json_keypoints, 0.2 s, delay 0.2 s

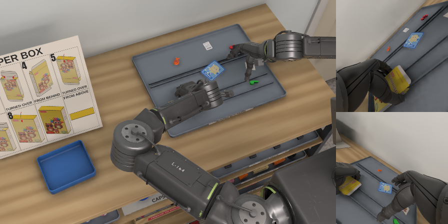R 539 -50 137, 0 28 -96, 100 9 2, 80, tips 12 -7 104, 18 86 105, 3 86 106, -11 86 103, -23 82 89. L 539 98 26, 0 0 -100, -100 -2 0, 58, tips 13 -4 104, 18 -75 106, 4 -74 105, -10 -74 102, -23 -78 90. Base. Camera -112 508 1182, 47 -24 -85, -40 -92 3
{"right": {"points": [538.7, -83.5, 252.5, 488.6, -54.7, 135.9, 588.7, -46.1, 138.4], "thumb": [12.4, -7.2, 104.2], "index": [17.9, 85.8, 105.3], "middle": [3.2, 85.8, 105.5], "ring": [-10.8, 86.0, 102.6], "little": [-23.0, 82.3, 88.7]}, "left": {"points": [539.4, 98.3, 146.3, 500.2, 97.5, 26.4, 578.3, 99.3, 26.3], "thumb": [13.2, -4.1, 104.3], "index": [17.7, -75.3, 105.5], "middle": [3.6, -74.4, 105.1], "ring": [-10.5, -73.7, 101.7], "little": [-23.4, -78.5, 90.5]}, "base": [0.0, 0.0, 0.000]}

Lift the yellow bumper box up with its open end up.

{"right": {"points": [538.1, -83.5, 252.5, 488.1, -54.8, 135.9, 588.0, -46.2, 138.4], "thumb": [12.5, -7.2, 104.4], "index": [17.9, 85.9, 105.7], "middle": [3.3, 86.0, 105.5], "ring": [-10.8, 86.2, 102.6], "little": [-23.8, 85.4, 87.0]}, "left": {"points": [539.4, 98.1, 146.1, 508.4, 97.5, 26.1, 570.2, 98.9, 26.1], "thumb": [13.6, -21.3, 103.2], "index": [17.7, -68.4, 105.4], "middle": [3.3, -70.0, 104.5], "ring": [-10.5, -71.2, 101.7], "little": [-23.4, -71.8, 91.7]}, "base": [0.1, -0.1, 0.000]}
